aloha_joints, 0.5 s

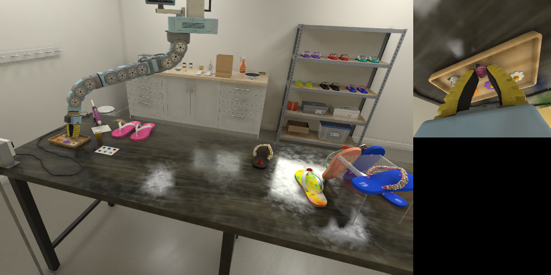R joints -6 26 -12 0 2 -22 -24, 781 338 915, 16 21 -97, -79 61 0, 18. Torso joints 344. Base. Camera 182 1690 1589, -16 -87 -46, -99 15 4
[-0.113, 0.454, -0.202, 0.006, 0.029, -0.387, -0.425, 0.19, 0.344, 0.000, 0.000, 0.000]

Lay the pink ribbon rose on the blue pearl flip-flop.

[-0.070, 0.460, -0.231, 0.005, 0.021, -0.392, -0.408, 0.14, 0.344, 0.000, 0.000, 0.000]
